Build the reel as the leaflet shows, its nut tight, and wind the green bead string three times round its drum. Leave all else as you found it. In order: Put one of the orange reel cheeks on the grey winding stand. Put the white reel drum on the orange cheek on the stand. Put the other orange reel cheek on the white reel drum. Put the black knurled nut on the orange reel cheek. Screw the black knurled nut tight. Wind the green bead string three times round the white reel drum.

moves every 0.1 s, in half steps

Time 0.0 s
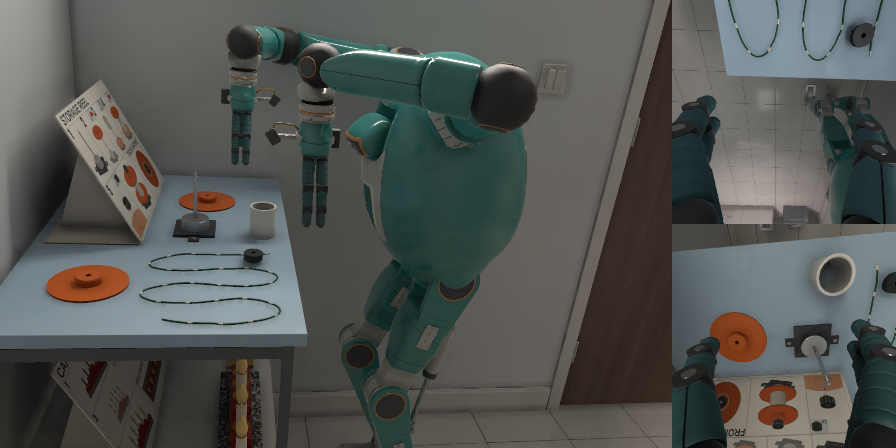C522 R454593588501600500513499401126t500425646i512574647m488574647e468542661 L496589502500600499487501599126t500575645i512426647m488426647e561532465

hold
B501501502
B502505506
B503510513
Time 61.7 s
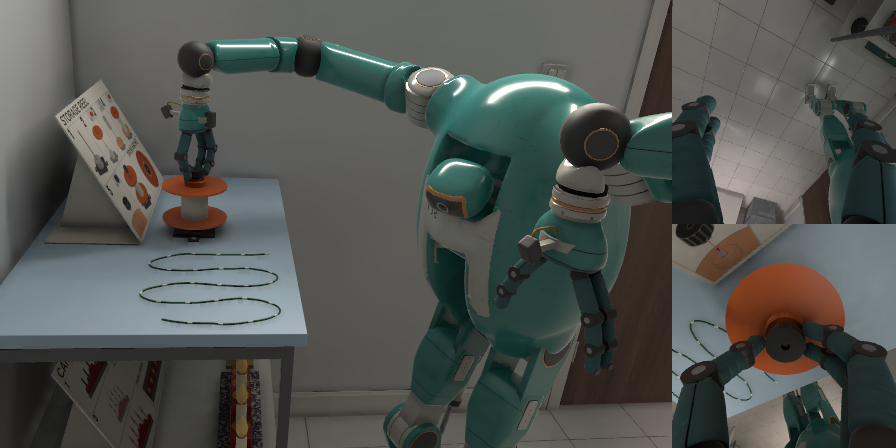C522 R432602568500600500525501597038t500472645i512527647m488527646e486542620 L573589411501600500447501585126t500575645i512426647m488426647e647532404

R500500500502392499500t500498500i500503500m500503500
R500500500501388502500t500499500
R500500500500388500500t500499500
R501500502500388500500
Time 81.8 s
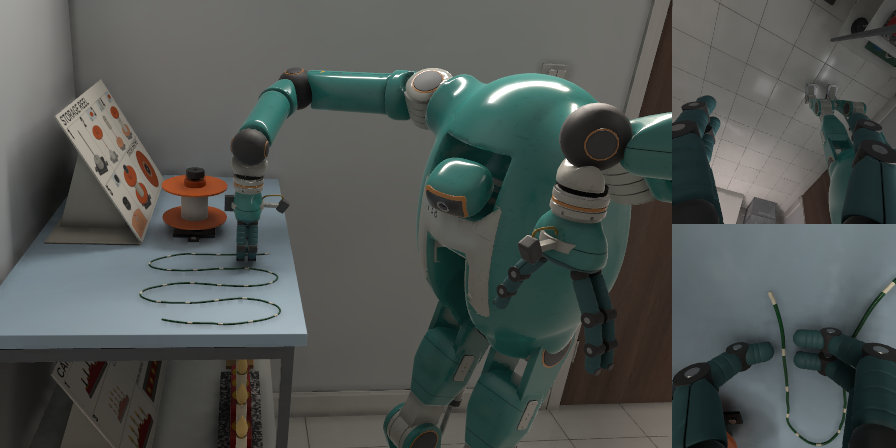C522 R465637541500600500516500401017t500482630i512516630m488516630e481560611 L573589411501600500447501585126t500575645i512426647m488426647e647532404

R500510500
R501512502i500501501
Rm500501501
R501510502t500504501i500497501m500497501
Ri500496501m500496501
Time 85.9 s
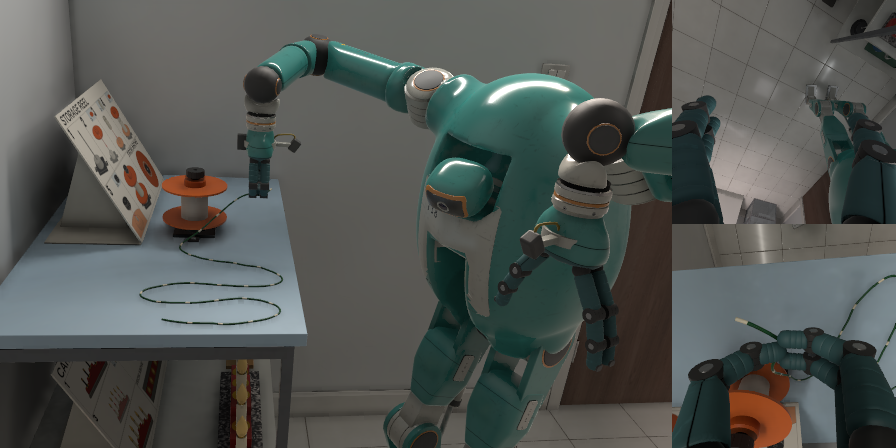C522 R468609557500600500514500401000t500494629i512503630m488503630e491542627 L573588411500600499447501585126t500575645i512426647m488426647e647531405

hold
R500502500
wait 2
R479496524
R456492549498500501500
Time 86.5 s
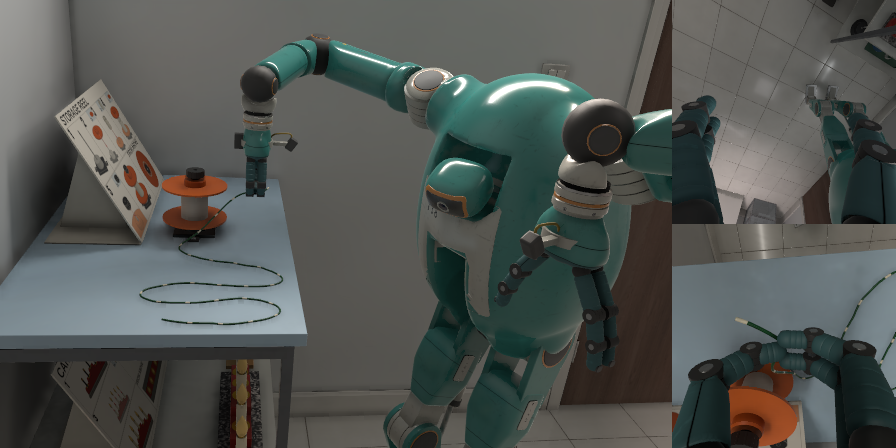C522 R465609560500600500514500401000t500494629i512503630m488503630e492542628 L573588411500600499447501585126t500575645i512426647m488426647e647531405

R454492569
R465494578
R473496587
R475500593
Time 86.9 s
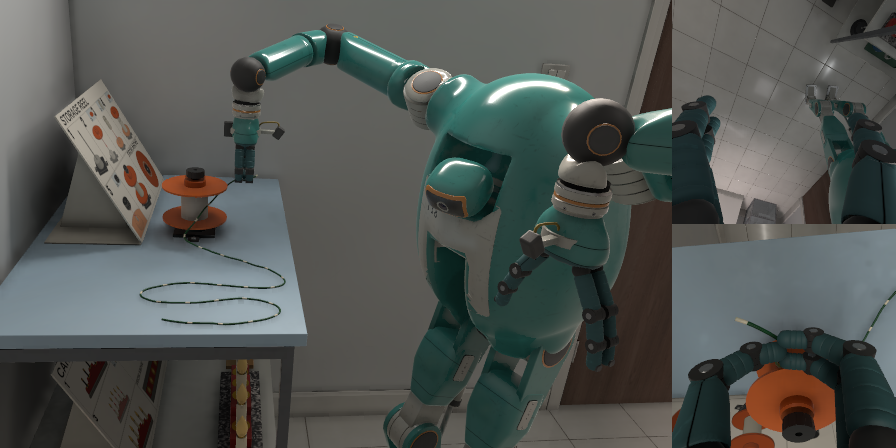C522 R457608577500600500514500401000t500494629i512503630m488503630e500536635 L573588411500600499447501585126t500575645i512426647m488426647e647531405

R468506594
R456510589
R442518577
R430524563
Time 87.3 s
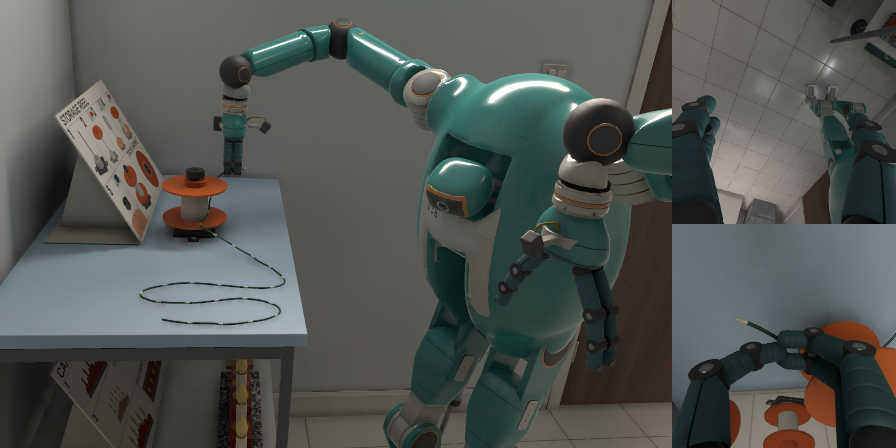C522 R446611595500600499514499401000t500494629i512503630m488503630e505533639 L573588411500600499447501585126t500575645i512426647m488426647e647531405

R418526545
R409526526e453544467
R405526506
R403522489
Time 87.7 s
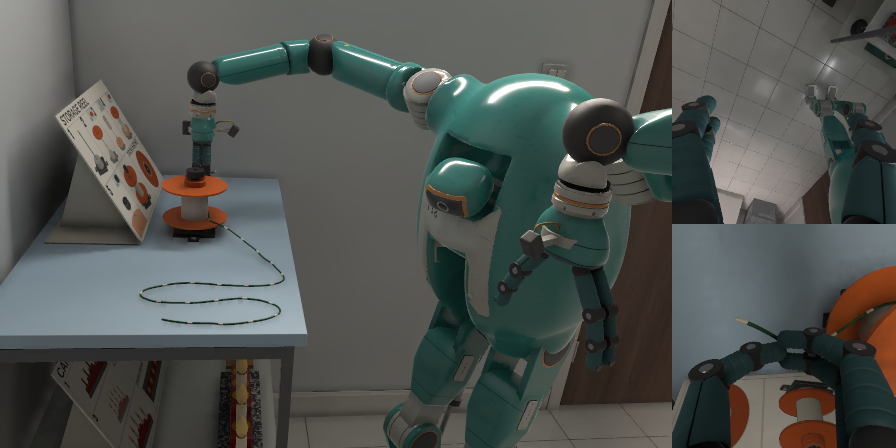C522 R427616600500600499514499401000t500494629i512503630m488503630e495542632 L573588411500600499447501585126t500575645i512426647m488426647e647531405

R407518470
R411510453
R425502433
R440498417501500502500
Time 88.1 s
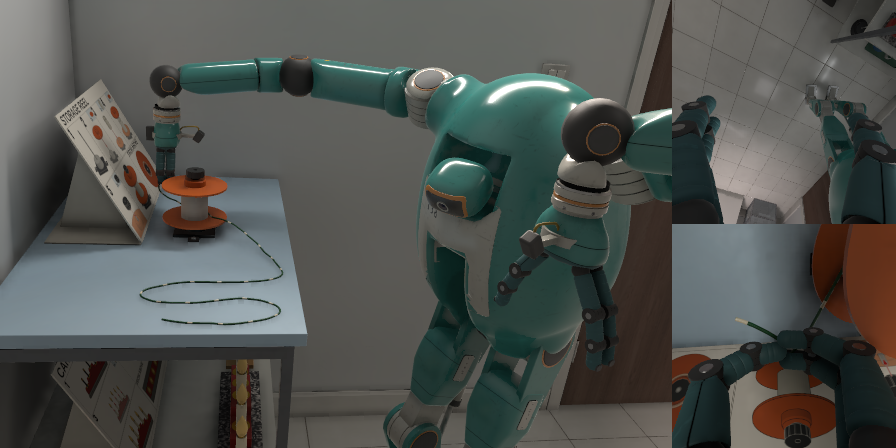C522 R410618589500600499514499401000t500494629i512503630m488502630e482553614 L573588411500600499447501585126t500575645i512426647m488426647e647531405

R458498406
R474498400
R490498400
R503500400e488496444
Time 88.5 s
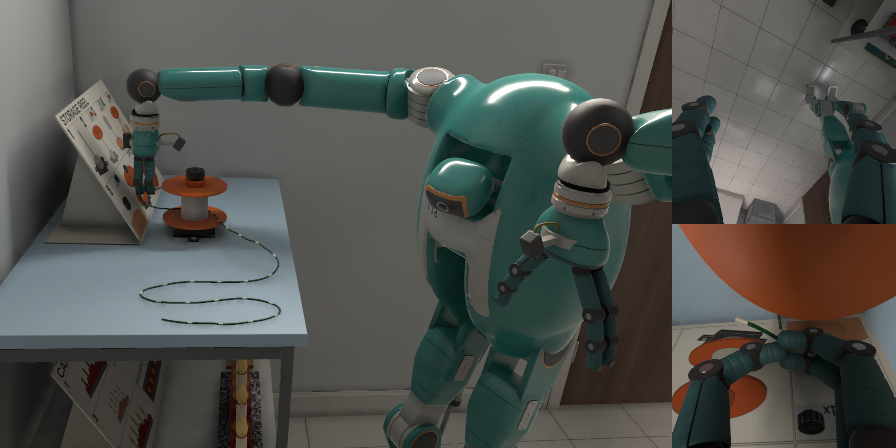C522 R405618568500600500514500401000t500494629i512503630m488502630e476556595 L573588411500600499447501585126t500575645i512426647m488426647e647531405

R514500400e492494457
R522498401
R535500406
R547500411
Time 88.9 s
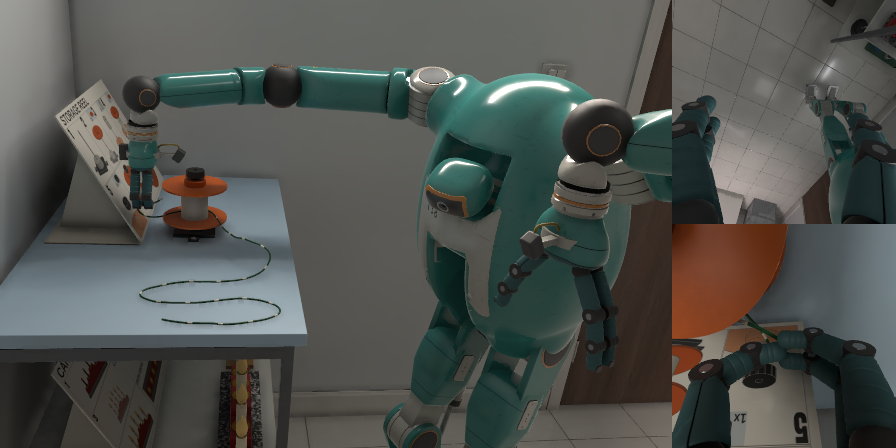C522 R411618547500600500514500401000t500494629i512502630m488502630e474555587 L573588411500600499447501585126t500575645i512426647m488426647e647532405

R563500426
R578502440
R589500462e507490544
R595500481
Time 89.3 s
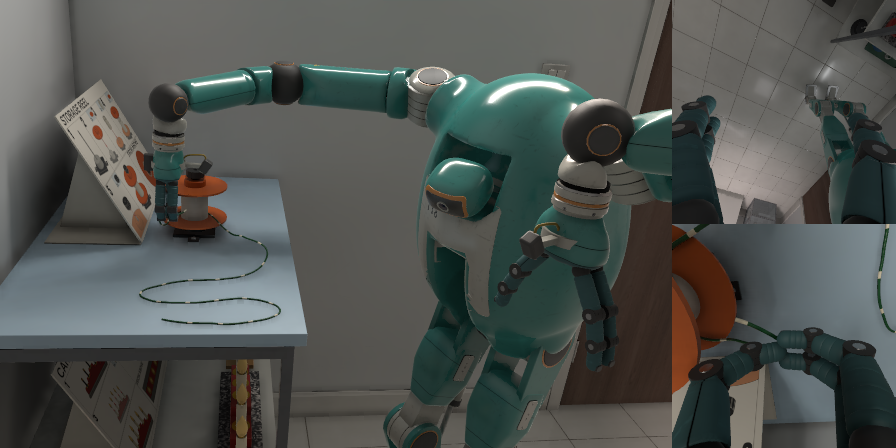C522 R428618536499600500514500401000t500494629i512502630m488502630e475554593 L573588411500600499447501585126t500575645i512426647m488426647e647531405

R598502502
R598502518
R591502537
R581502554
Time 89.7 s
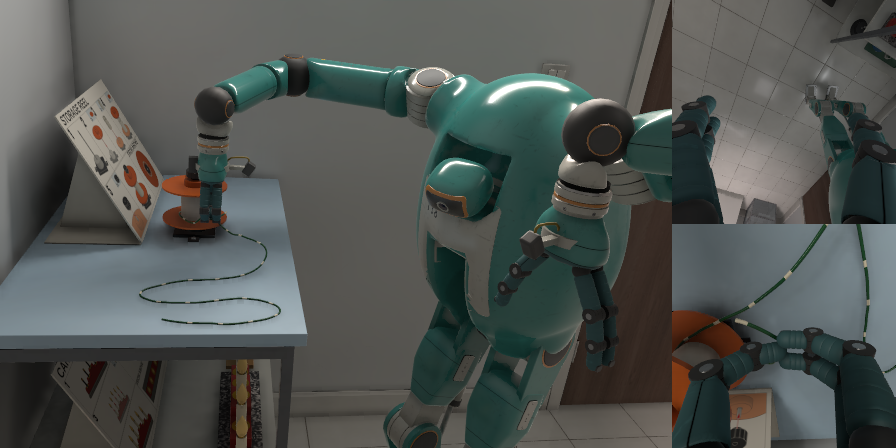C522 R447618540499600500514500401000t500494629i512502630m488502630e479552607 L573588411500600499447501585126t500575645i512426647m488426647e647531405

R566502573
R551502586
R532500594
R516500595
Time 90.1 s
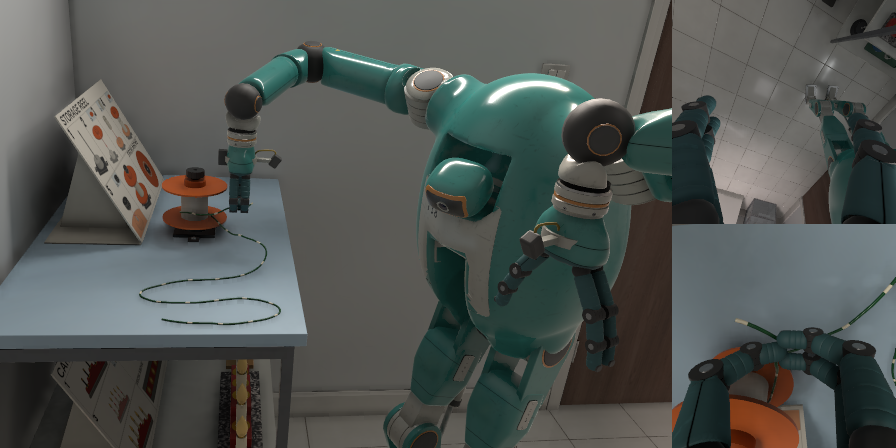C522 R458618560499600499513500401000t500494629i512502630m488502630e489546624 L573588411500600499447501585126t500575645i512426647m488426647e647531405

R506500585
R497502569
R497500540
R499500514
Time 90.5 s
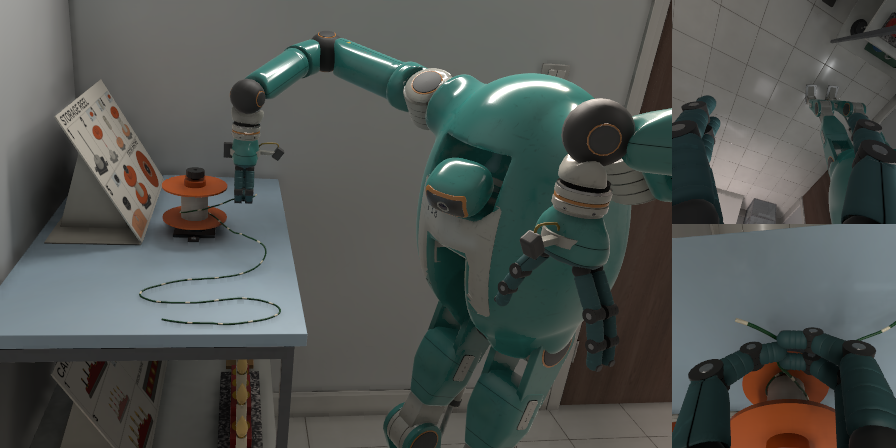C522 R458619572500600499514499401000t500494629i512502630m488502630e497540633 L573588411500600499447501585126t500575645i512426647m488426647e647531405

hold
hold
R494500529
R486500563502500499500
R474500583
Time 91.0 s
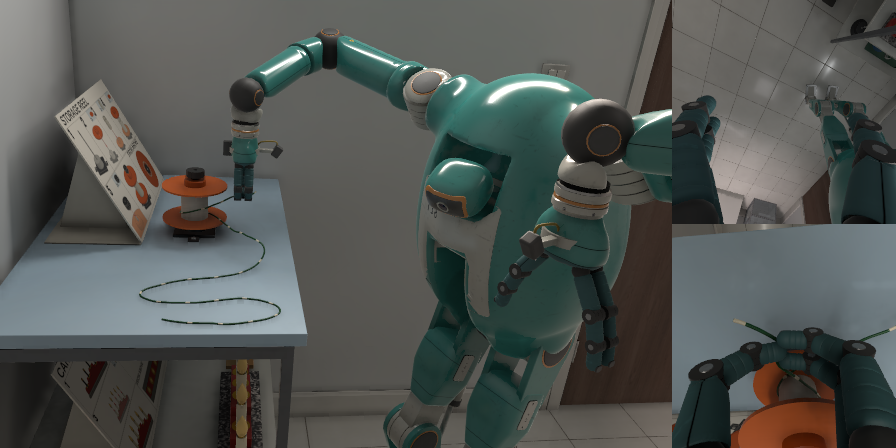C522 R457619578500600500514500401000t500494629i512502630m488502630e499538635 L573588411500600499447501585126t500575645i512426647m488426647e647531405

R463500588
R448500583
R434500571
R420500554
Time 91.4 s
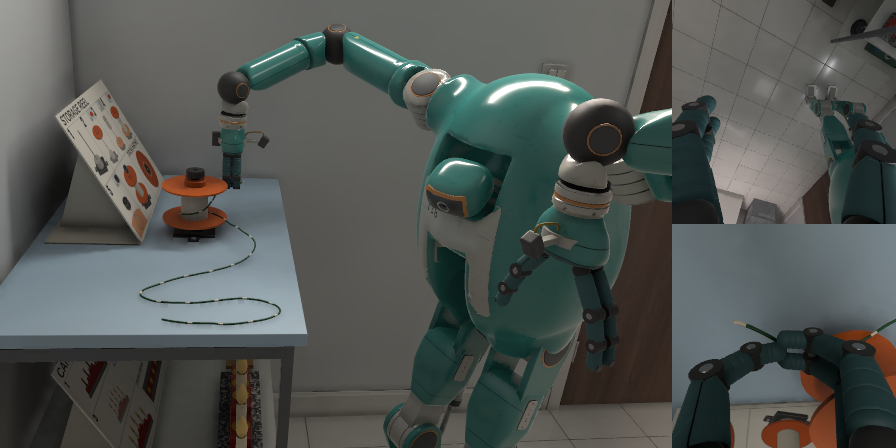C522 R446619595501600500514500401000t500494629i512502630m488502630e502536638 L573588411500600499447501585126t500575645i512426647m488426647e647531405

R411498538e466526474
R405498516
R401498496
R404500478
